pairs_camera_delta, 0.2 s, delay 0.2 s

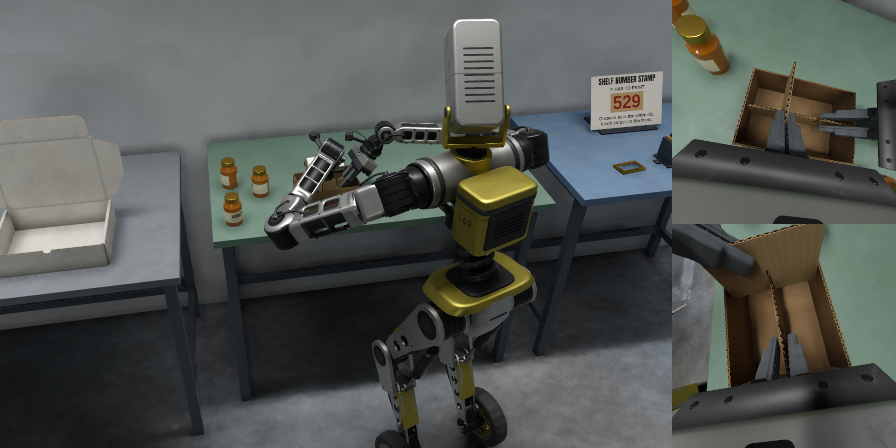R 24 -134 2048, -62 72 31, -29 -57 76, 13. L -52 -150 1977, -19 25 95, 96 -17 24, 2. Base. Camera 1174, 1 -80 -60

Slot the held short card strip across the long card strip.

R: position x=+0 y=+0 z=+0 rotation rx=-0.2 ry=-0.1 rz=+0.2 | L: position x=+0 y=+17 z=+13 grip=-2 | base forward=+0 left=+0 turn_left=+0.0
